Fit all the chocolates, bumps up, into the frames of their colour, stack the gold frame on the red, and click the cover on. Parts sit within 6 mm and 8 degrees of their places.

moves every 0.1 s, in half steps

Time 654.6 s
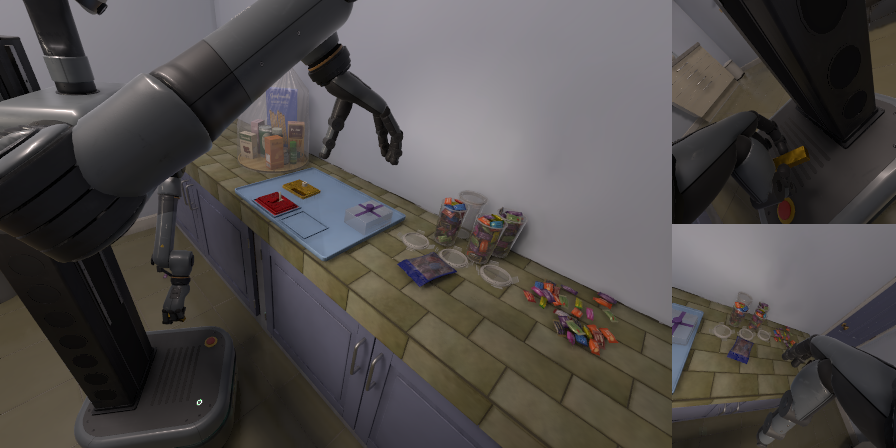C533 R512548379500600500599500517096t517489623i529604624m506605625r482605621e444536305 L371739438500600500498500600004t517469607i525442609m506455563r487458557e360615505

R500458500e500458500 L500458500e500458500
R500460500e498458499 L498460499e501460498
R500460500e498458499 L500460500e501460498
R498458499e500460500 L500458500e502460501
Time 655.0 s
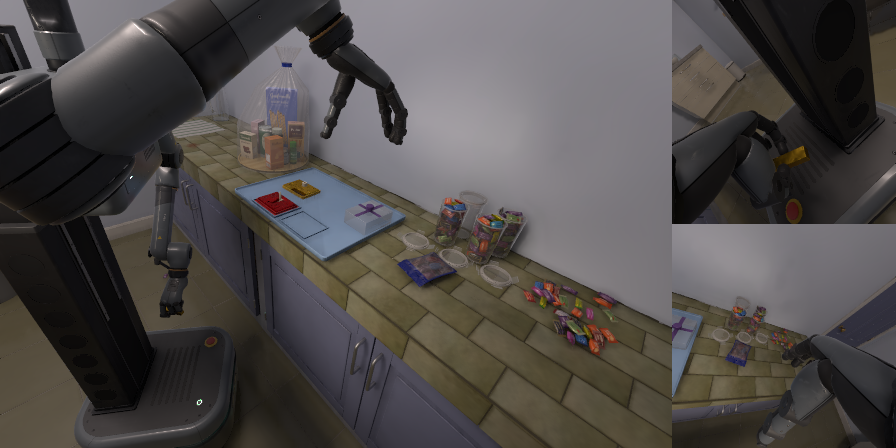C533 R512539379500600500599500517096t517489623i529604624m506605625r482605621e444526305 L371730437500600500498500600004t517469607i525442609m506455563r487458557e360606505

R500458500e500460500 L500458500e502460501
R500460500e500460500 L500460500e501460498
R500460500e500458500 L500460500e501460498
R500458500e500458500 L500460500e501460498
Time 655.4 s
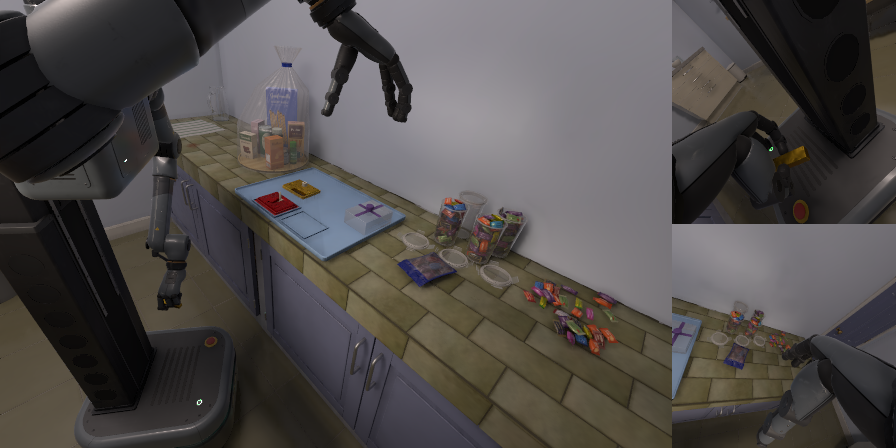C533 R512530379500600500599500517096t517489623i529604624m506605625r482605621e444517305 L371721438500600500498500600004t517469607i525442609m506455563r487458557e360597505

R500458500e500458500 L498458499e500460500
R500458500e500460500 L500458500e502460501
R500460500e500460500 L500460500e503460499
R500466500e499460497 L500466500e503464492
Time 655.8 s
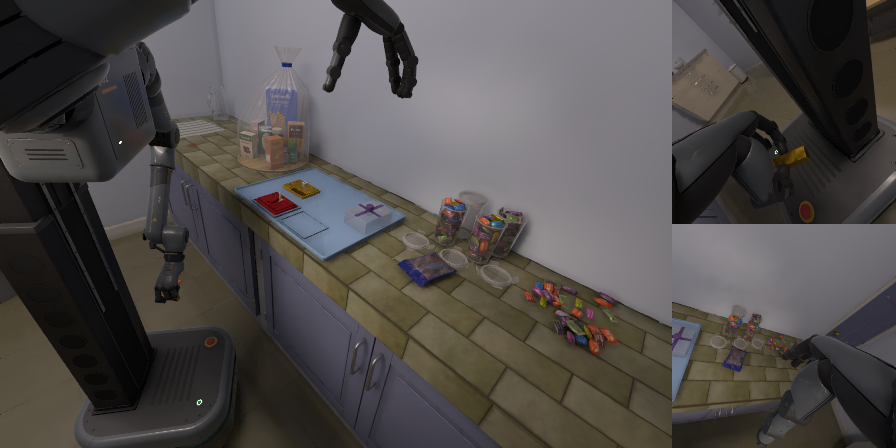C533 R512520379500600500599500516096t517489623i529604624m506605625r482605621e444508305 L371712438500600500498500600004t517469607i525442609m506455563r487458557e360588505

R500476500e497466497 L500476500e502470490
R498486499e497480497 L500486500e502484494
Le500494500
hold
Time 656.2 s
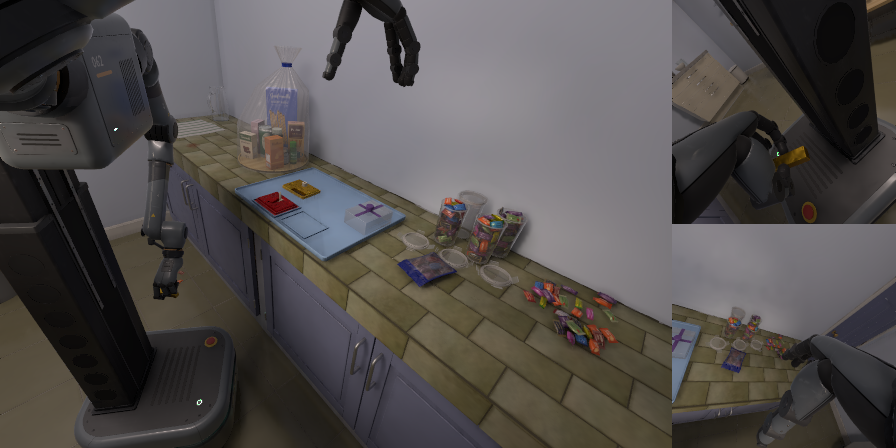C533 R512517379500600500599500517096t517489623i529604624m506605625r482605621e444503304 L371709437500600500498500600004t517469607i525442609m506455563r487458557e360584504

R502498501
hold
hold
L511488500
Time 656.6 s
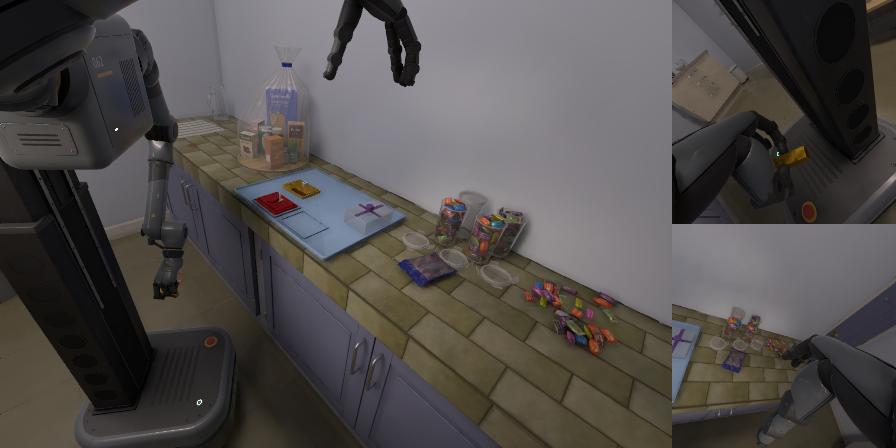C533 R512517379500600500599500517096t517489623i529604624m506605625r482605621e444504305 L371708437500600500498500600004t517469607i525442609m506455563r487458557e360584504

L524478498500498500500
L539466497499496502500
L551456500499494502500
L563444502497492501500
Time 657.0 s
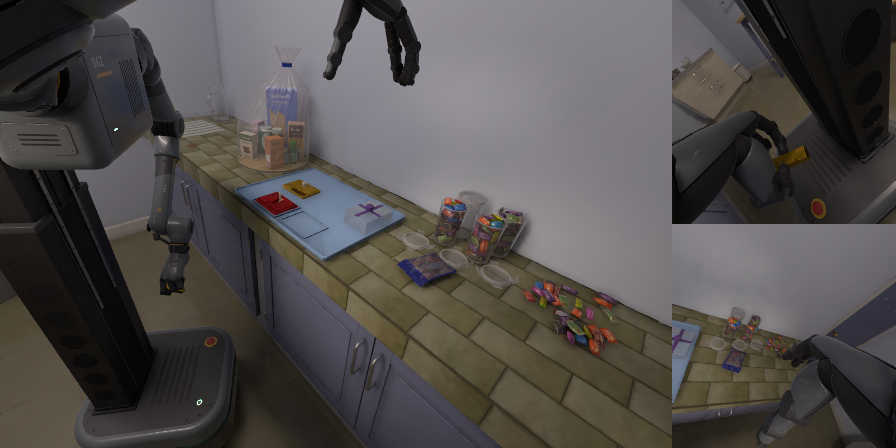C533 R512517379500600500599500517096t517489623i529604624m506605625r482605621e444504305 L379701437499600500496500600004t517469607i525442609m506455563r487458557e365581509

L569438504497492501500
L571436509499490502500
L571434511500490500500e546460538
L571432511500490500500e545458535
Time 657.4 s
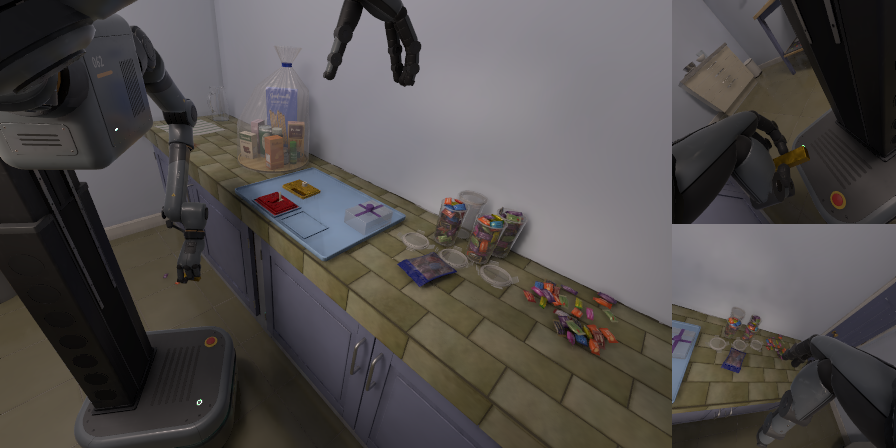C533 R512517379500600500599500517096t517489623i529604624m506605625r482605621e444503305 L394687439499600499489501599004t517469607i525442609m506455563r487458557e374573518

L570432513500490500500e541456534
L566432511499490502500
L565430513498490499500
L565428513498488499500
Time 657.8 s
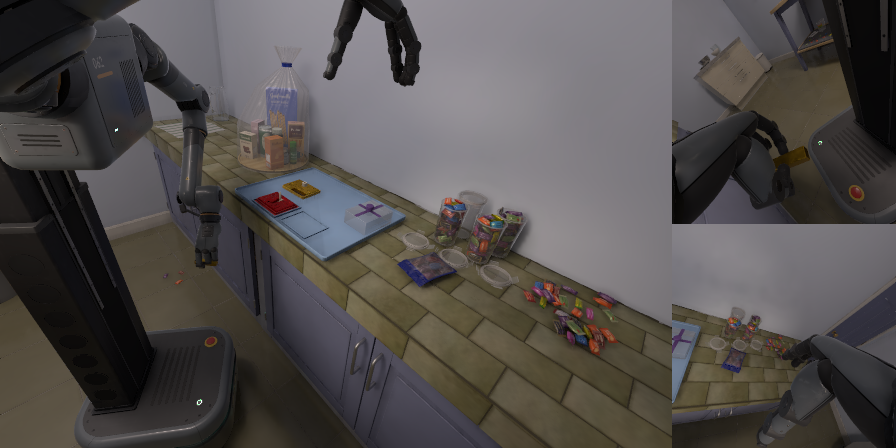C533 R512517379500600500599500517096t517489623i529604624m506605625r482605621e444504305 L407674441499600499482501598004t517469607i525442609m506455563r487458557e383562525

L564428513500488500500
L562428512500490500500
L561426514498490499500
L561426514499490497500
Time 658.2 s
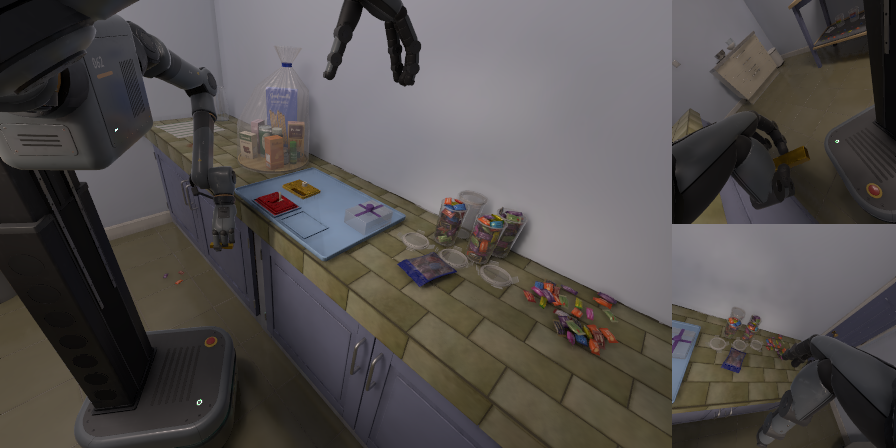C533 R512517379500600500599500517096t517489623i529604624m506605625r482605621e444504305 L423655444499600497473502596004t517469607i525442609m506455563r487458557e389550530

L560426516501490498500
L560426517501488498500
L560426517501486498500
L563428521501486498500
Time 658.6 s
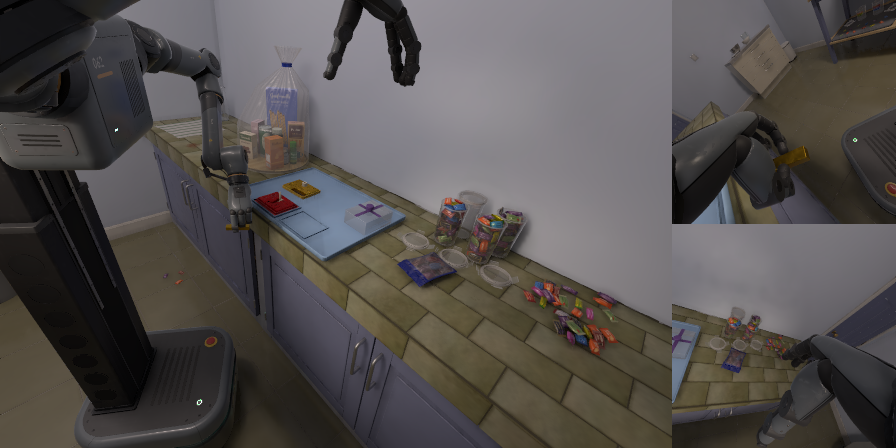C533 R512517379500600500599500517096t517489623i529604624m506605625r482605621e444504305 L434641448501600498466502594004t517469607i525442609m506455563r487458557e392537533

L566432524501486498500
L570440530501482498500
L573448533501480498500
L577458541501478498500
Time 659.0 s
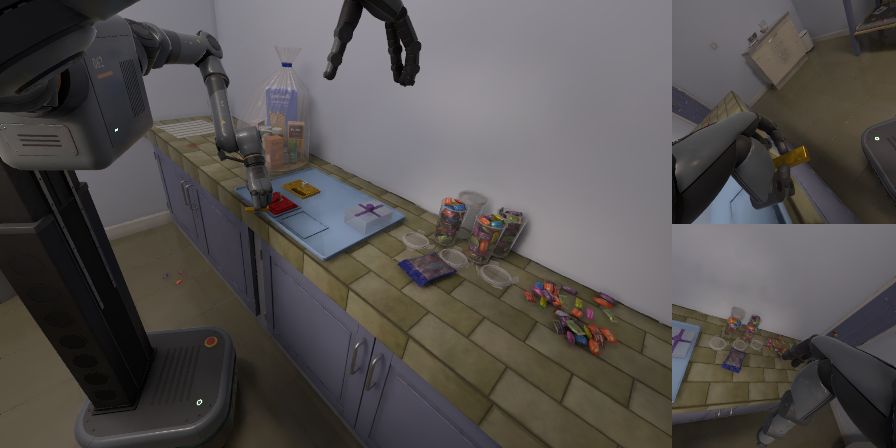C533 R512517379500600500599500517096t517489623i529604624m506605625r482605621e444504305 L451625454502600498453503588004t517469607i525442609m506455563r487458557e394526534

L581468547501478498500
L581482551500476500500
L580492555500476500500t502493498i499509495r500499499
L577502558498476499500
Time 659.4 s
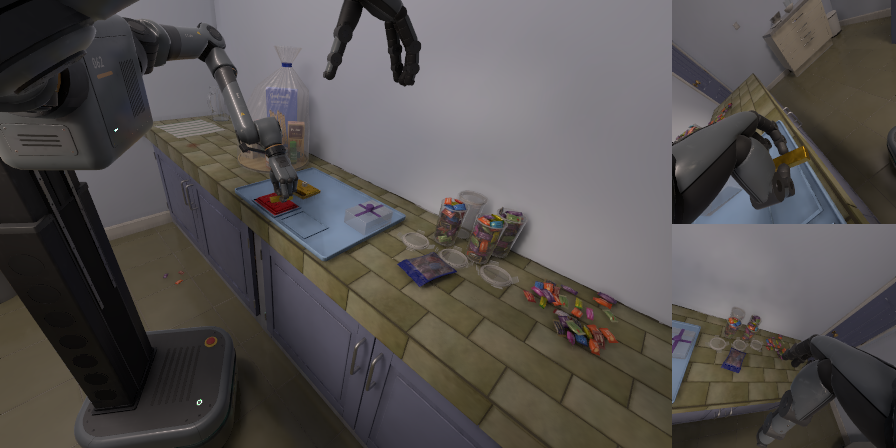C533 R512517379500600500599500517096t517489623i529604624m506605625r482605621e444504305 L466621463502600499439503580004t517469607i525442609m506455563r487458557e398521533

L574512559498474499500
L569520561500474500500
L566526564500476500500
L561534567500476500500
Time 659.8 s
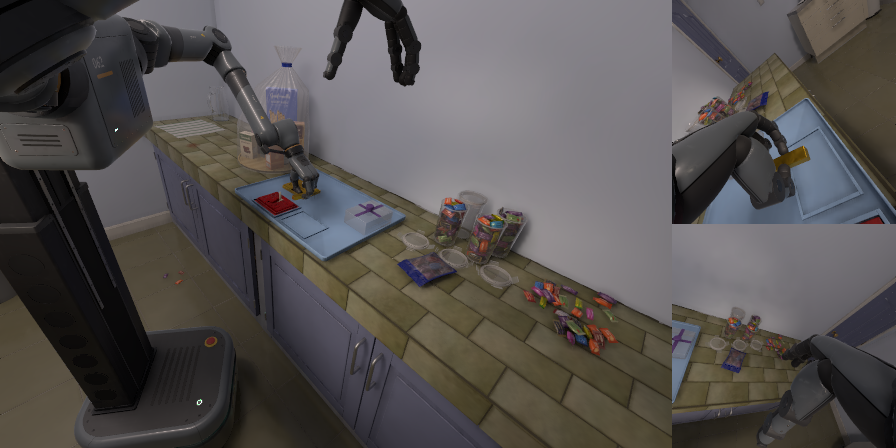C533 R512517379500600500599500517096t517489623i529604624m506605625r482605621e444504305 L482624476502600498426503567004t517470607i525442609m506455563r486457556e403524531

L556540567500476500500
L548546567502476501500
L542550566502476501500
L533550561502480501500
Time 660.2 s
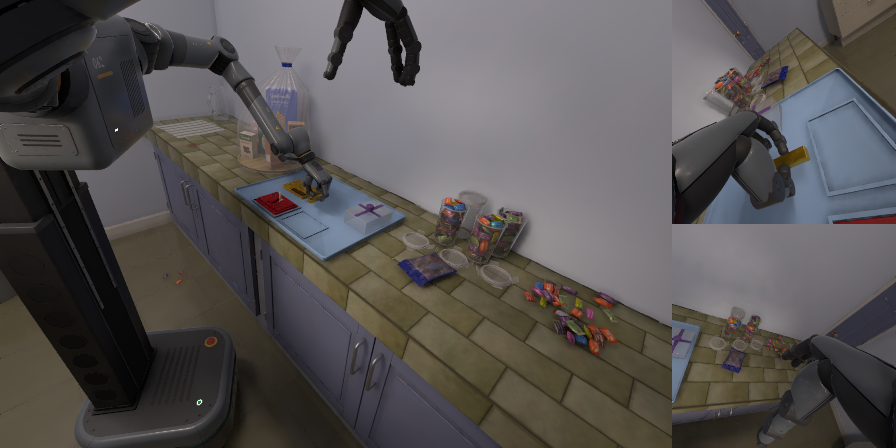C533 R512517379500600500599500517096t517489623i529604624m506605625r482605621e444504305 L494633491501600498415502552004t517470607i525442609m506455563r486457556e409530528

L523546553504484501500
L515536540504488501500
L509526529502490501500
L503512514
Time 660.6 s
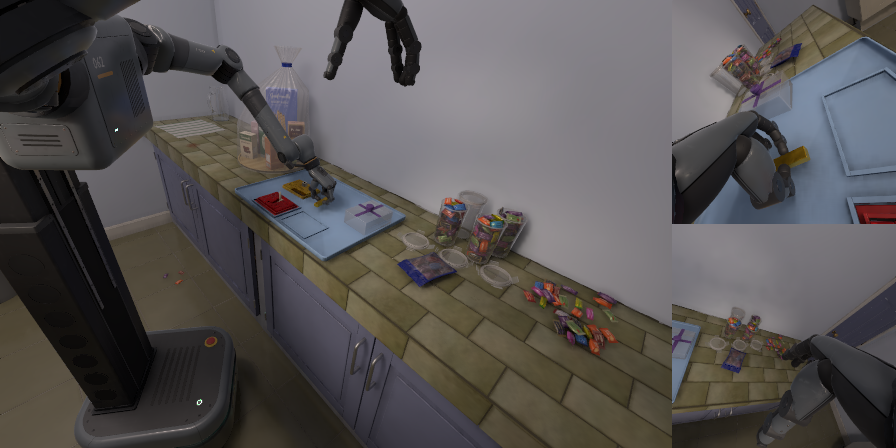C533 R512517379500600500599500517096t517489623i529604624m506605625r482605621e444504305 L499643501500600499409501542004t517470607i525442609m506455563r486457556e412536526

L501502504
hold
L500500500
hold
L500504500
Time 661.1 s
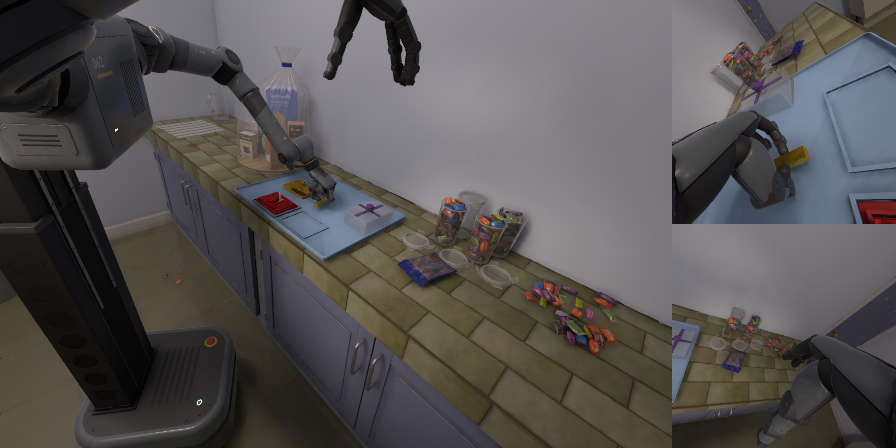C533 R512517379500600500599500517096t517489623i529604624m506605625r482605621e444504305 L499644502500600499409500540004t517470607i525442609m506455563r486457556e412536525

L500508500
L500510500
L500508500
L500506500
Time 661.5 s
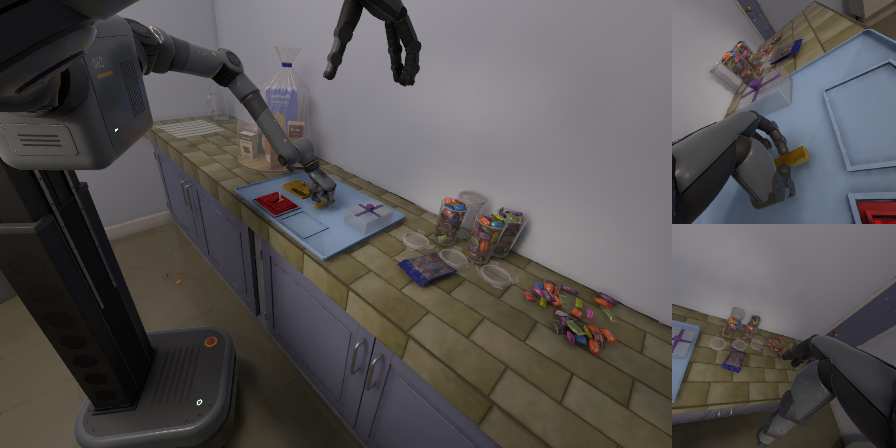C533 R512517379500600500599500517096t517489623i529604624m506605625r482605621e444504305 L499645502500600499409501541004t517470607i525442609m506455563r486457556e413537525

L500504500
L500504500
hold
hold
